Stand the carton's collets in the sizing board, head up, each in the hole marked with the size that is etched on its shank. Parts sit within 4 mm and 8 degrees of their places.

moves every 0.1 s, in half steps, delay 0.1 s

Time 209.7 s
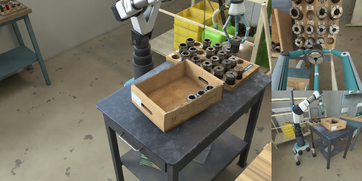C539 R625697598505598482598498520049t500469698i524514698m470516699e530620596

R570522582500510500500i482488494
R549524555
R525522531
R509512511
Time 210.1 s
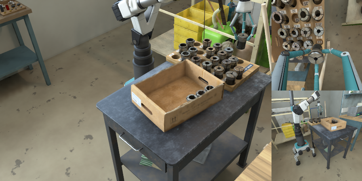C539 R635702609504598482599499515049t500469698i524513698m470516699e541625606

hold
R498498504
hold
hold
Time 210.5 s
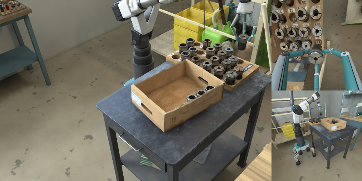C539 R635703609504598482599498515049t500469698i524513698m470516699e541626606

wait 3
R497494502
hold
hold
R498494501m521482493
hold
hold
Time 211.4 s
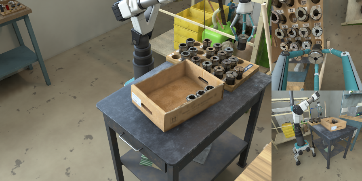C539 R635703609505598482599498515049t500469698i524513698m470516699e541626606

R498510504497500500500
R498528504496500498500
R498562507495500497500e505522491
R498586507493500495500e510528490
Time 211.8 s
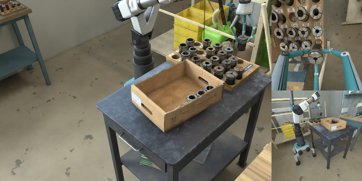C539 R635706609505598480599498515049t500469698i524513698m470516699e541627605

R498592507e511534491
R498582507496500498500
R498562504
R498548504i483488494m522483493
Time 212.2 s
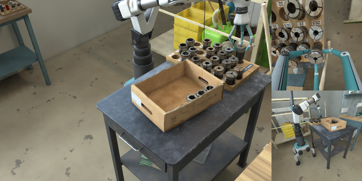C539 R635722609507597478599497515049t500469698i524513698m470516699e543632604

R498540504
R500534503
R500522503
hold
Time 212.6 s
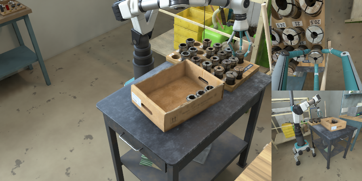C539 R635730609506597478599497515049t500469698i524513698m470516699e544636603

hold
R497494502
hold
hold
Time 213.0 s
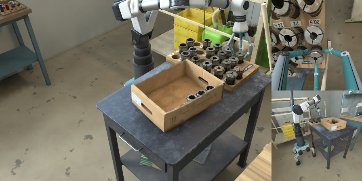C539 R635731609507597478599497516049t500469698i524513698m470516699e544637603

R498496501t500509498i491494497m511491497
R500494503499498498500t500499500i500500501m500500501
R500482503i501500500m499500500
R497464502t500499500i501501500m499501500e497482505
R497434502t500499500i501501499m499500499e492472506
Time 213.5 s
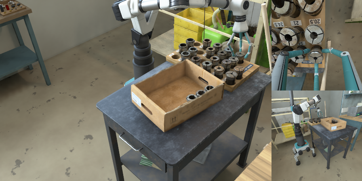C539 R635729609508597477599496516056t500465699i527514699m467517700e543635603

R494408499t500501499i499500499m501499499
R479396481500496500500t500496500i505504500m496502500e470452488
R459400458501490502500t500495501i508505501m497503500e454450468
R435424431501482502500i507505501e427454438
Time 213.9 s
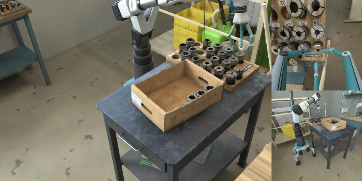C539 R633713606508597477598496519063t500462698i531517698m465518699e538626601

R419450414500478500500t500498501i504503501e413466419
R409476401498472501500e399480409
R404490398498470501500t500499500e394492408
R405496397500470503500e393502414
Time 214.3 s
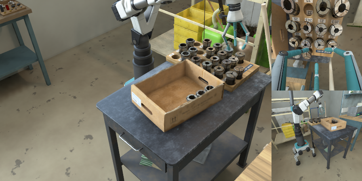C539 R618707590511597479594496533068t500460699i535520699m465520699e521621586

R405496397498470501500e391506421
R405498399498470501500e389512427
R405500399498470501500e388514436
R405500399500470503500e387522441
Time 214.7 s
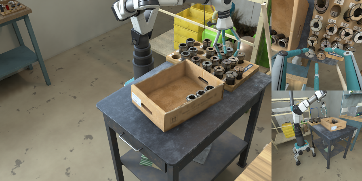C539 R602707572515597481587497550068t500459699i535520699m465520699e501622573

R406498398498468501500e388524449
R406498398498468501500e390530455
R406498398498470501500e395534461
R406498398498470501500e398534468
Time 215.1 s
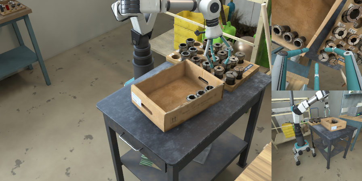C539 R585707554518597483576497565068t500459699i535520699m465520699e481626565

R408496397498470501500e402532476
R406496398498470501500e408534481
R406498398500470500500e411540484
R406502398500472500500e419540488
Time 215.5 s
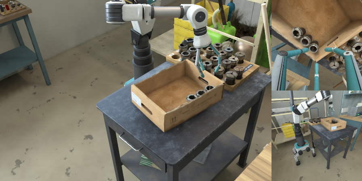C539 R569707536521597487563497578068t500459699i535520699m465520699e463632562

R408508400498474501500e430536492
R415518409498482501500
R430528425498488501500
R453532450
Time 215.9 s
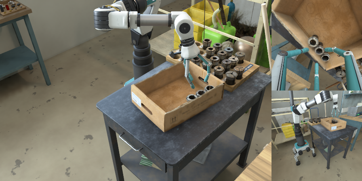C539 R555710520522597490552497585068t500459699i535520699m465520699e452638561

R474526474
R492514493
R498506501
hold
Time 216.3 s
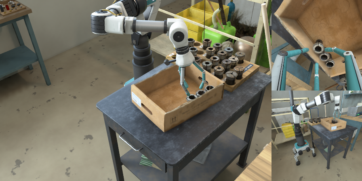C539 R551714516522597490551497586068t500459699i535520699m465520699e450641560

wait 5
R501496504
hold
hold
R499506506500502500500
R499520508500504500500
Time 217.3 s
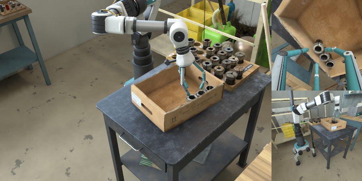C539 R552714517522597489552498586068t500459699i535520699m465520699e450641560

R499542508503508500500
R499558508503512500500e506518495
R499562506e503518495
R498556504500506500500e502516496
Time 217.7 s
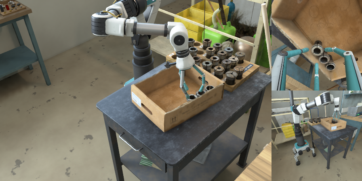C539 R551722517521597490556497583068t500459699i535520699m465520699e451643559

R500542503
R500532503t500502500i498499500m502499500
R500522503t500504499i494497499m506497499
R500514503t500502500i498499500m502500500
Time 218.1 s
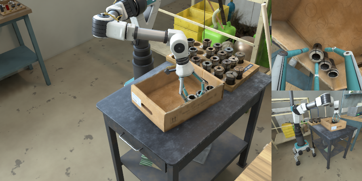C539 R551730517521597489557497582066t500461699i534520699m466519699e451645559

Rt500504499i494497499m506497499
R498502504t500499501i502501501m501500501
hold
Rt500503501i498498501m499501501
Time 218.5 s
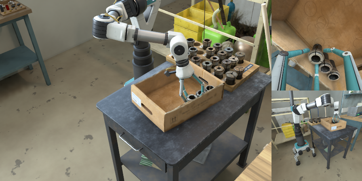C539 R551731517521597489557497582061t500463699i531518699m467519699e451646559

Rm499501500
Rt500505500
Rt500503499i496498499m506497499
Rt500510498i488493497m515491497
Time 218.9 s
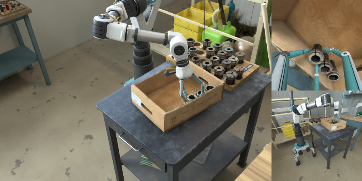C539 R551732517521597489557497582057t500467700i528516700m466519700e451646559

Rt500516496i480489494m523487494
R500490503t500520495i477487492m526484492
R500476503i477488492m527484492
R500448503t500519495i477487492m526483492
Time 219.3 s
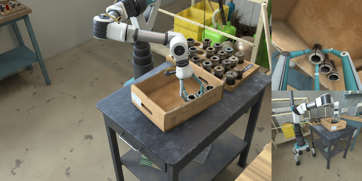C539 R551732518521597489557497582049t500470699i524513699m471518699e451646559

R502414503
R501382504i476488492e497466510
R501366504499502498500e500454513
R506366523500506500500e506452513
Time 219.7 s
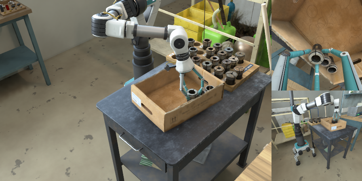C539 R551718517521597489557497582048t500470699i524513699m471518699e450640560

R517380553500514500500e511450514
R527408589501520502500e516454513
R537440614501526502500m525482492e520458512
R542466630501528502500e526464510
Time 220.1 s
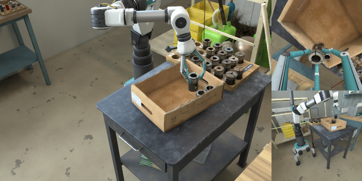C539 R554699527520597488564496577048t500470699i524513699m471518699e452631563

R543484634501528502500e536466510
R544492636501528502500e542466510
R544494636501528502500e550460514
R543494637503530500500e556460516
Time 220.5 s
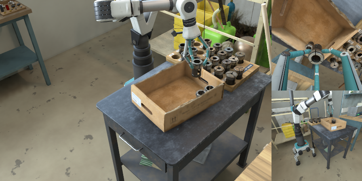C539 R562697549517597485576497565048t500470699i524513699m471517699e459625565

R543494637503530500500e563460519
R543494637504530502500e571460522
R543496637504528502500e575458527
R543494637503528500500m524481492e581456535
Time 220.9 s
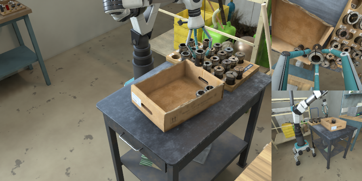C539 R569697572513598483587497550048t500470699i524513699m471517699e472616569

R541494636503528500500e584456541
R544496636503528500500e589458547
R544500636503526500500e591464550
R541508629501522502500e588472550
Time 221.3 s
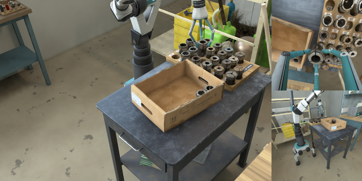C539 R577697595510598483594497535048t500470699i523513699m470516699e487608578

R535518615500516500500e579482545
R526524587502510499500e562494533
R515526554e538502516
R506518526
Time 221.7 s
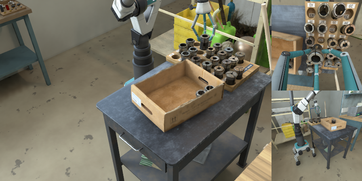C539 R583701613508598482597497526048t500470699i523513699m470516699e500606585

Ri478487492m526483492
hold
hold
R500496503
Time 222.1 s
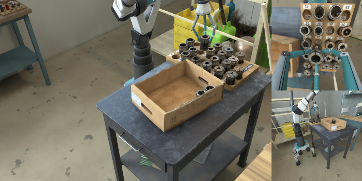C539 R583703615508598483597497526048t500470699i524513699m470517699e500606585

hold
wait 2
R501506504
R499520506497500500500
R499546508496500498500m525482492
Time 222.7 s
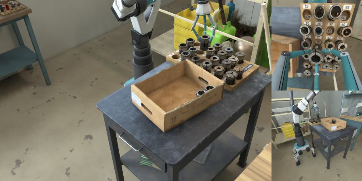C539 R583704615508598483597497526048t500470699i524513699m470517699e501607584

R499568508493500498500
R499582508e533526497
R499584506495498497500e532526498
R499570506
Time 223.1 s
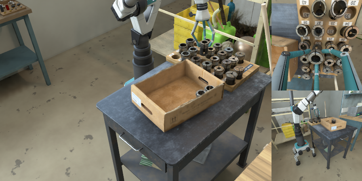C539 R583716615509598480597497526048t500470699i524513699m470517699e506610584

R498552504
R498540504500500500500
R500536503
R500534503
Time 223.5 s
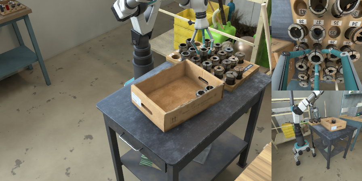C539 R583726616510597479596496526048t500470699i523513699m470517699e510614583

R500528503
R500516503
hold
hold
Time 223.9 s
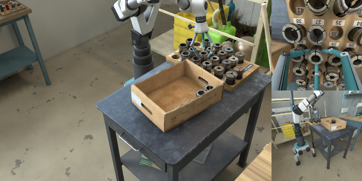C539 R583731616510597479596496526048t500470699i523513699m470517699e511616583

hold
R500498503t500515497i483490495m519485495
R500496503t500505499i494496499m506495499
R500486503t500499500i501500500m500501500
R500470503t500499500i501500500m500501500
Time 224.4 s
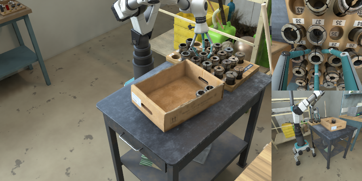C539 R583731616510597479596496526050t500469699i524513699m469517700e511616583

R500440503t500499500i501501500m499501500e475472504
R497414500t500501500m501499500e462460507
R495398484499496498500t500498499i502501499m498501499e446460499
R489398460500490500500t500493500i508505500m495502500e432472485
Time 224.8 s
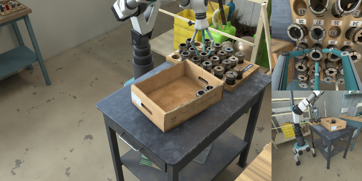C539 R583721615510597479596496527053t500468699i526514699m468518700e506610584

R484418426500480500500i509505500m496502500e416492465
R478444398498474501500t500495501i506504501e410512451
R472472382498468501500e407530444
R472486374498468501500i501501500e410540444
